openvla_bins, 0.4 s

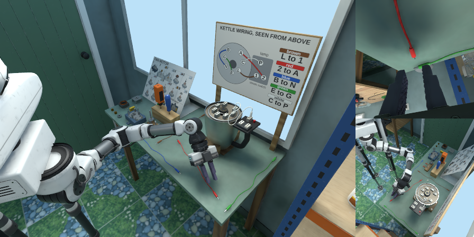R 135 241 770, 33 94 -4, 90 -30 32, 22. Base. Camera 726, -5 -80 -60

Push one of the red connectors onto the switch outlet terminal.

136 154 129 128 129 129 50 128 128 128
